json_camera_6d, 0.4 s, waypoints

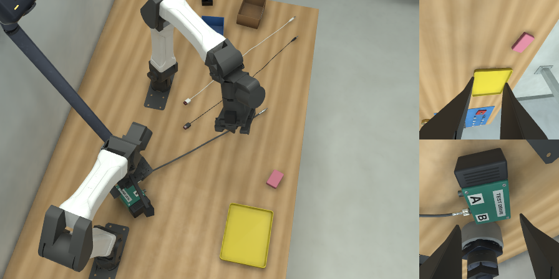R -220 131 1354, -25 25 94, -76 54 -35, 75. L 89 -27 1370, 11 80 58, 95 8 -30, 38. Camera 2168, 4 -48 -88
{"right": {"position": [-0.220, 0.131, 1.354], "rotation": [0.595, 0.802, -0.049, -0.762, 0.544, -0.351], "gripper": 0.075}, "left": {"position": [0.089, -0.027, 1.370], "rotation": [0.288, -0.588, 0.755, 0.951, 0.082, -0.299], "gripper": 0.038}}

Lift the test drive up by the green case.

{"right": {"position": [-0.226, 0.131, 1.354], "rotation": [0.567, 0.822, -0.056, -0.776, 0.511, -0.369], "gripper": 0.075}, "left": {"position": [0.089, -0.027, 1.370], "rotation": [0.288, -0.588, 0.755, 0.951, 0.082, -0.299], "gripper": 0.038}}
